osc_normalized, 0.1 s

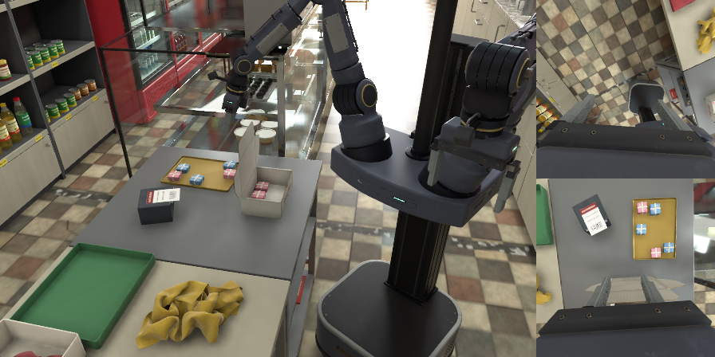R 320 -517 1015, 15 -23 -96, -84 -55 0, 54. L 463 323 1209, 0 0 -100, 0 -100 0, 110. Base. Camera 1152 550 1661, -57 -61 -54, -71 70 -3

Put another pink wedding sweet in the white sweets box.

[0.027, -0.109, -0.092, -0.021, -0.008, 0.001, 0.03, 0.000, 0.000, 0.000, 0.000, 0.000, 0.000, -1.00, 0.000, 0.000, 0.000]
